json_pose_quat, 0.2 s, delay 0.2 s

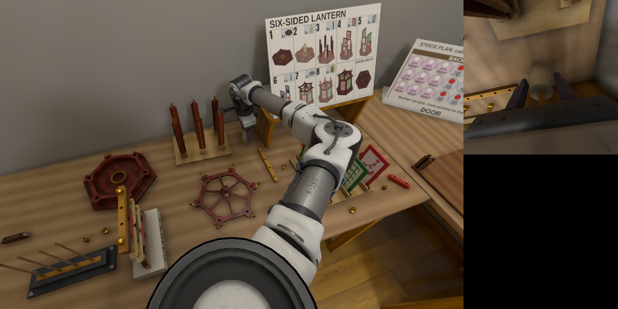R 851 -61 47, 5 -13 -99, 95 31 0, 52. Base. Head 0 52. Camera 245 0 680, 62 0 -79, 0 -100 0
{"arm": {"position": [0.851, -0.061, 0.047], "rotation": [0.058, 0.585, 0.808, -0.040], "gripper": 0.052}, "base": [0.000, 0.000, 0.000], "head": [0.001, 0.908]}

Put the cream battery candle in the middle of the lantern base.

{"arm": {"gripper": 0.029}, "head": [0.000, 0.906]}
